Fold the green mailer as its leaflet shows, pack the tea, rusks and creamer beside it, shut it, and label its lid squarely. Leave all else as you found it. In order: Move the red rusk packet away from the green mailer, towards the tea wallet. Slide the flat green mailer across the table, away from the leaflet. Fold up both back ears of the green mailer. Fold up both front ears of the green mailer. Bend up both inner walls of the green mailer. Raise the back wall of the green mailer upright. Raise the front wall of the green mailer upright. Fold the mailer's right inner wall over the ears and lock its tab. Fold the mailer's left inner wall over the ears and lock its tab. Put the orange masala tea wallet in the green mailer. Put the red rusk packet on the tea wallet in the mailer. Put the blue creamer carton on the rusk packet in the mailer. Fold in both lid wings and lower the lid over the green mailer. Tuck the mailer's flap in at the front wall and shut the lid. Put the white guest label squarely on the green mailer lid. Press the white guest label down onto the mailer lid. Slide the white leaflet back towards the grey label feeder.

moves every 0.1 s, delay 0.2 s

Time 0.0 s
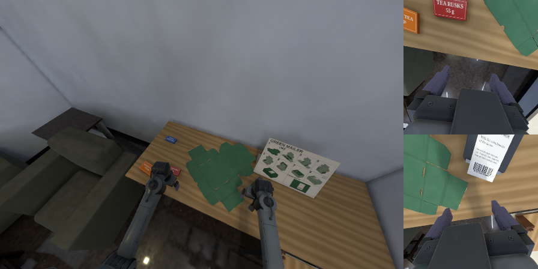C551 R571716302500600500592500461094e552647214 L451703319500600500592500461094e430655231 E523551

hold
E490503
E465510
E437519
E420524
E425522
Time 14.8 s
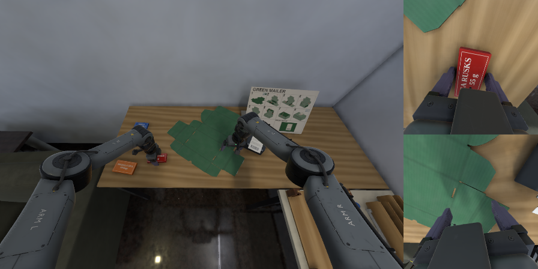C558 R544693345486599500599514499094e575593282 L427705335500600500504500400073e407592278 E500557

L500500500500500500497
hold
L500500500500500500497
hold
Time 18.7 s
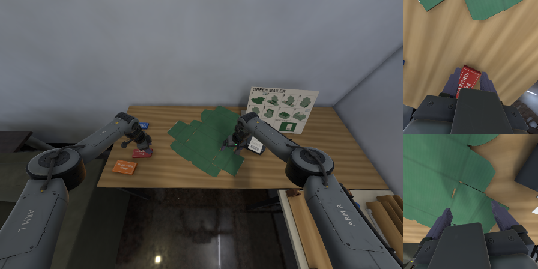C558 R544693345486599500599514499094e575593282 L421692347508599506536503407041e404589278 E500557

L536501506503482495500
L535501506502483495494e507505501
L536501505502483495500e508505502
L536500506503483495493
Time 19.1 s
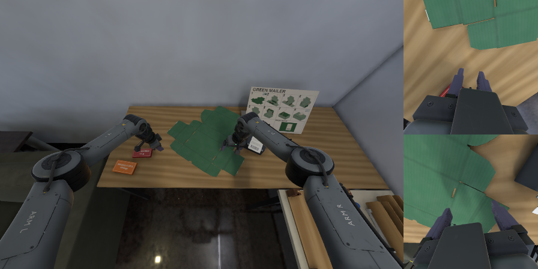C558 R544693345486599500599514499094e575593282 L437692350513598513560502420028e406592278 E500557

L535500506502483495500
L535500506502483495493
L535500506503482495500
L535501506502482496495
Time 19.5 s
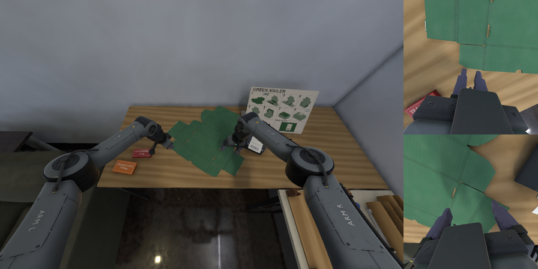C558 R544693345486599500599514499094e575593282 L453692352516597520579499439014e411595279 E500557

L534501506502483496500
L535500506503483495493
L534501506503483495500
L534501506502483495500e522506502
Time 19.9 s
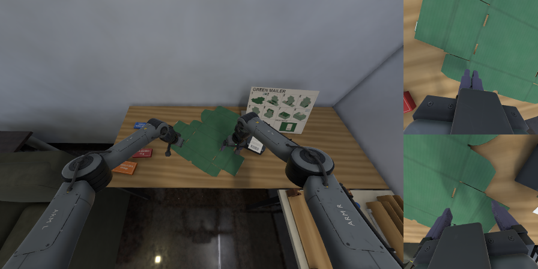C558 R544693345486599500599514499094e575593282 L468692355516595528593495463000e418600279 E500557

L535500506502483495500e524505502
L532499506503484496500e523506500
L519500503502490497500
L506501500
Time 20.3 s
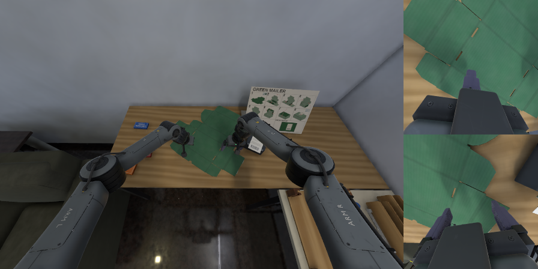C558 R544693345486599500599514499094e575593282 L484692358515592535599489488000e429603280 E500557

hold
hold
R501503500500500500461 L500505501
R500506500500500500460 L499511501501500500500
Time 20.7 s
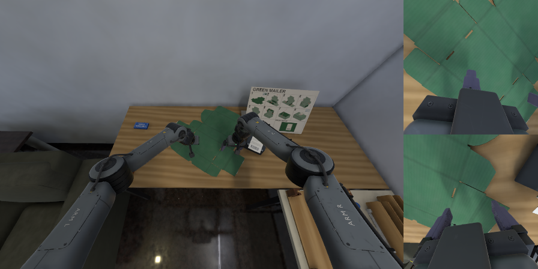C558 R544693345486599500599514499094e575593282 L487692358514592537599487494000e430603279 E500557

R499508499500500500460 L499513500
R499508500 L499512500
R500507501500500500460 L500510501
R500507500500500500460 L500509500501500500500
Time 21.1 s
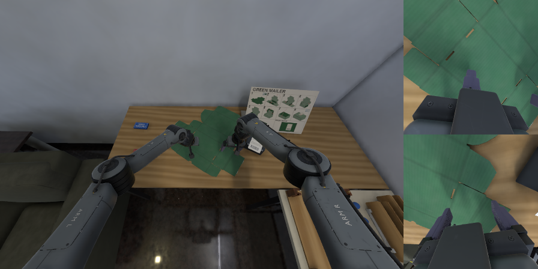C558 R544696345486599500599514499080e573595282 L487697358514591538599487494000e432606279 E500557

R499508499500500500460 L500509500
R499508500500500500460 L499508500
R500508501500500500463 L500507501
R500509501 L501506501
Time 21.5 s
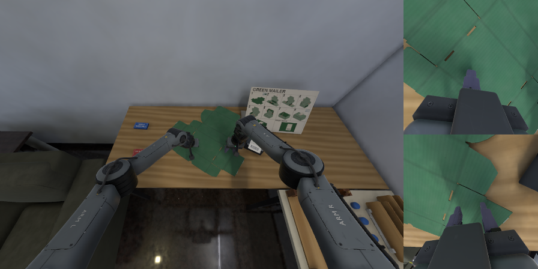C558 R544699345486599500599514499030e569597281 L487701358514591539599487493000e434608278 E500557

R500512499 L501505500
R500513499 L499505499
R499508500
L499504499
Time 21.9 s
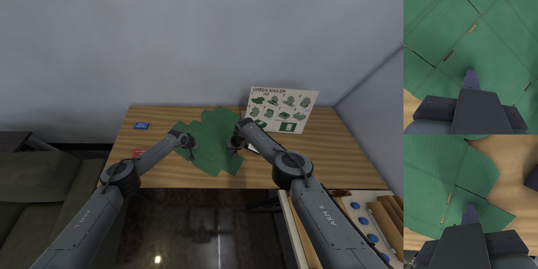C558 R544704345486599500599514499000e563600280 L487703359515591539599487493000e436608277 E500557

R500502498500500500510 L500500500
R499500498500500500505
R500500499
hold
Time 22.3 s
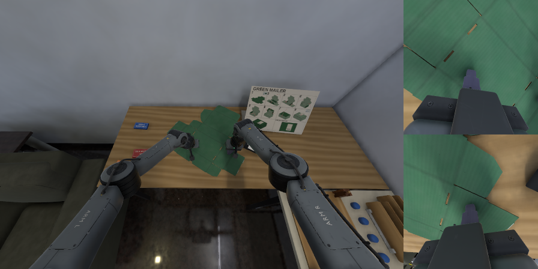C558 R544704345486599500599514499000e564600281 L487703359514591539599487494000e436608277 E500557

hold
hold
hold
hold
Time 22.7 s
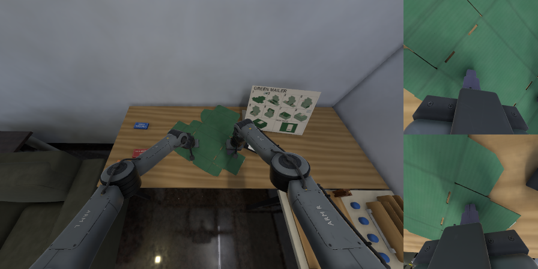C558 R544704345487599500599513499000e564600281 L487703359514591539599487494000e436608277 E500557

hold
hold
hold
hold
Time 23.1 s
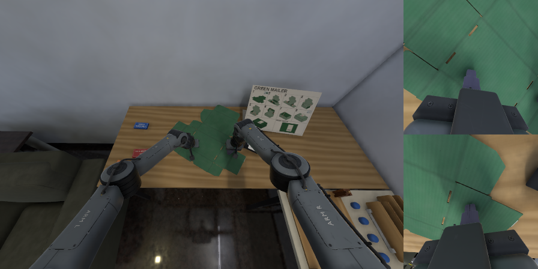C558 R544704345486599500599514499000e564600281 L487703359514591539599487494000e436608277 E500557

hold
hold
hold
hold
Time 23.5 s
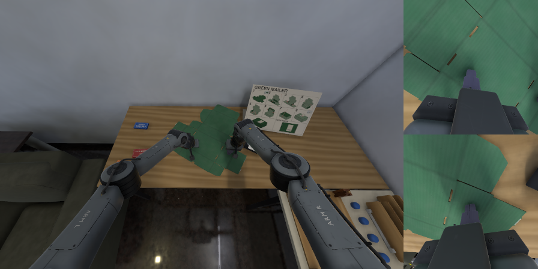C558 R544704345486599500599514499000e564600281 L487703359514591539599487494000e436608277 E500557

hold
hold
hold
hold
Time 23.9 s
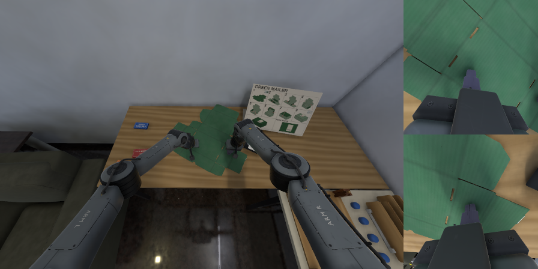C558 R544704345486599500599514499000e564600281 L487703359514591539599487494000e436608277 E500557

hold
hold
hold
hold
